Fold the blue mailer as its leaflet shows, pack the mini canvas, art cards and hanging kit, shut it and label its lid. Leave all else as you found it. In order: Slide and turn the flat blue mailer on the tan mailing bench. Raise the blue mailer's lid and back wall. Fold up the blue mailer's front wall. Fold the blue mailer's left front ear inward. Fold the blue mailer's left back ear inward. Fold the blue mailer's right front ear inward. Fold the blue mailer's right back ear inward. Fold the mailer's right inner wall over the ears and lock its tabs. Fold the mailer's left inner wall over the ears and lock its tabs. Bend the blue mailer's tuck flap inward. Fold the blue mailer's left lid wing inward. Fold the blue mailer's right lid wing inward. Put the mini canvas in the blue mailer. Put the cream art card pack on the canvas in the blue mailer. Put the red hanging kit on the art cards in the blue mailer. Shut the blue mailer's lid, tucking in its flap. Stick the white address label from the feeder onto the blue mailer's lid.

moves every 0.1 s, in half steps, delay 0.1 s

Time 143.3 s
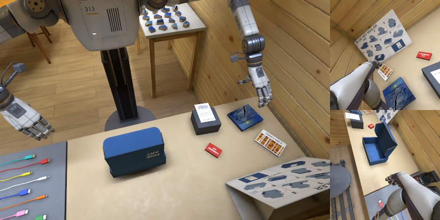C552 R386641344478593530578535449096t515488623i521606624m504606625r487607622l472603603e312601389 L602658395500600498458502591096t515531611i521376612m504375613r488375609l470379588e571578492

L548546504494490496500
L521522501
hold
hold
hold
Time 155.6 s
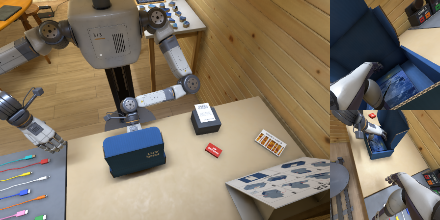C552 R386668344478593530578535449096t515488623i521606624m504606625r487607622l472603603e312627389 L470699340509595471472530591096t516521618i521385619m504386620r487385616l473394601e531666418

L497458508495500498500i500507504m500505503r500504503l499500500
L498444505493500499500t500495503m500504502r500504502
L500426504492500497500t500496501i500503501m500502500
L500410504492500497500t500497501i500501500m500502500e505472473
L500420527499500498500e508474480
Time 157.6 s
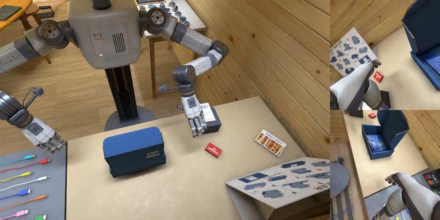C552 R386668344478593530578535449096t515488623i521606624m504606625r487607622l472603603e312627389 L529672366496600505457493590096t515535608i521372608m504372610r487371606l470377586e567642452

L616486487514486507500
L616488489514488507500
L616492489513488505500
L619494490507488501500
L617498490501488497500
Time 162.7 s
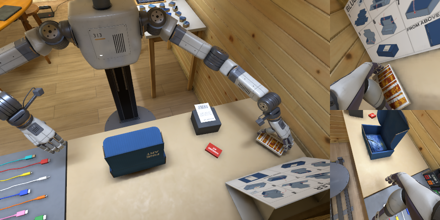C552 R386668344478593530578535449096t515488623i521606624m504606625r487607622l472603603e312627389 L634698358504600497428505569096t516521618i521386620m504386622r487387618l472396602e564642441

L479394503500506500500t497497501r501502501
L460410504499514498500
L431442504498526496500
L412470506496536497500
L397488507496540497500
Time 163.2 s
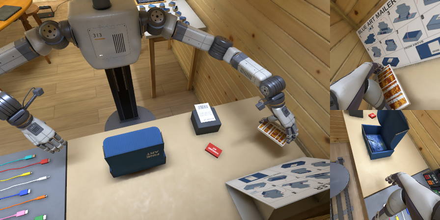C552 R386668344478593530578535449096t515488623i521606624m504606625r487607622l472603603e312627389 L624677359506600495437507577096t515522617i522387620m504387622r488387618l472396602e570635452

L393492507498542496500r500503501
L391492508498542496500
L391494508496542497500
L391494508496542497500
L391494508496542497500
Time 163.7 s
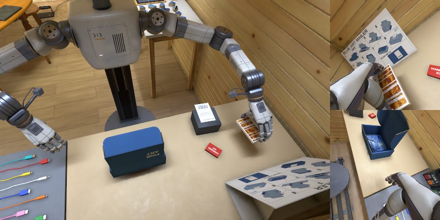C552 R386668344478593530578535449096t515488623i521606624m504606625r487607622l472603603e312627389 L597675360507599491468511594096t515522617i522387620m504387622r488388618l472396602e572632468

L393492507498544496500
L393492507498544496500
L393494507496542497500
L393496507496540497500e502486508
L393496507498540496500t499497501m501504501
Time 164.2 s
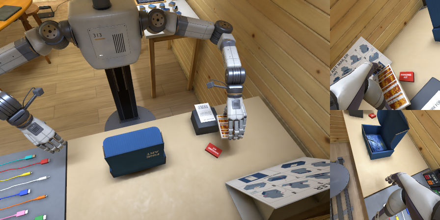C552 R386668344478593530578535449096t515488623i521606624m504606625r487607622l472603603e312627389 L570673362507599486504513599096t515522617i522387620m504387622r488388618l472396602e573628475

L390496506498542496500
L386502508498540496500
L384504509497538499500
L384506509497538499500
L382508508498538496500
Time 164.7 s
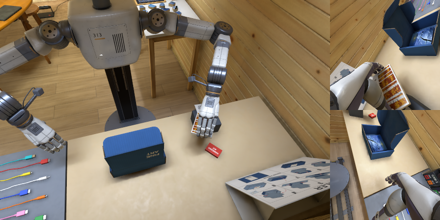C552 R386668344478593530578535449096t515488623i521606624m504606625r487607622l472603603e312627389 L542673364505598482538515592096t515522617i522387620m504387622r488388618l472396602e572629473

L382508508498538496500
L384506507498536496500
L384506507498538496500
L384506507496538497500t500497501m499504501r499503501
L384506509496538497500
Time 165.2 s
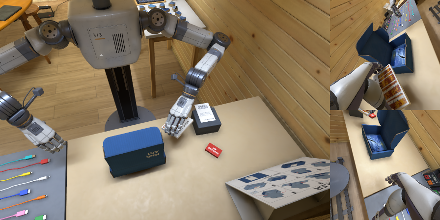C552 R386668344477593530578535449096t515488623i521606624m504606625r487607622l472603603e312627389 L513675366502598480566514574096t515522617i522387620m504387622r488388618l472396602e570638464

L386506508498536496500
L385506504498536496500
L385506495498534496500t497497501r501503501
L387506477499522498500
L393506456
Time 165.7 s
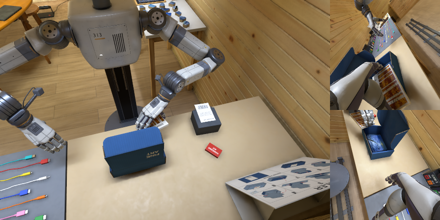C552 R386668344477593530578535449096t515488623i521606624m504606625r487607622l472603603e312627389 L484677366499597478586513550096t516522617i521387620m504387622r487389619l472396602e563650447

L402504438m501503500
L415504425
L442504406498500501500
L470506399
L491504429
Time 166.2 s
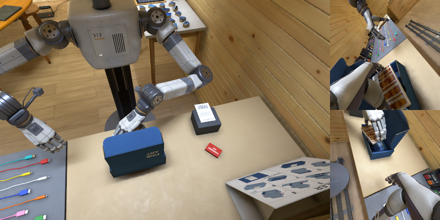C552 R386668344477593530578535449096t515488623i521606624m504606625r487607622l472603603e312627389 L463678348498597478586512549096t515523617i522387621m504387622r488389619l472396602e545657423

hold
hold
hold
hold
hold
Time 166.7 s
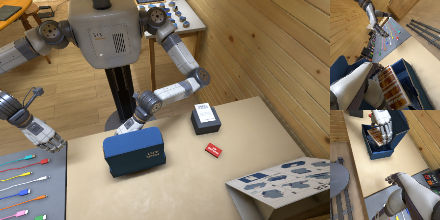C552 R386668344478593530578535449096t515488623i521606624m504606625r487607622l472603603e312627389 L462678342498597477586513549096t515523617i522387621m504387622r488389619l472396602e541657417

hold
L500502500
hold
hold
hold
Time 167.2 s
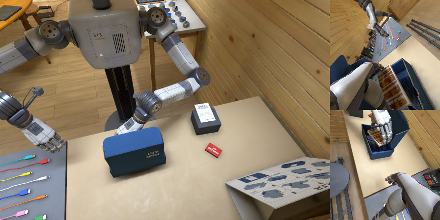C552 R386668344478593530578535449096t515488623i521606624m504606625r487607622l472603603e312627389 L463679342498597477586513549096t515523617i522387621m504387622r488389619l472396602e541657418

L500524496502500499500
L501548493501500497500
L503562492503498496500
L503562492
L501554493501498497500
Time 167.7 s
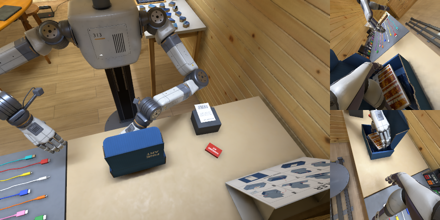C552 R386668344478593530578535449096t515488623i521606624m504606625r487607622l472603603e312627389 L463688340500598479586511550096t515523617i522387621m504387622r488389619l472396602e540659419

L500546496501500497500
L501534497
L500526500
L500514500
hold
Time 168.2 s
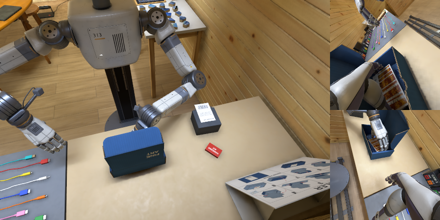C552 R386668344478593530578535449096t515488623i521606624m504606625r487607622l472603603e312627389 L463698340501598479586510550096t515523617i522387620m504387622r488389619l472396602e538663420

L500500500
hold
Lt500497501m499503501r499500501
hold
Lt498497501i500506502m499502500
Lt499499501i500502501m500501500r500501500
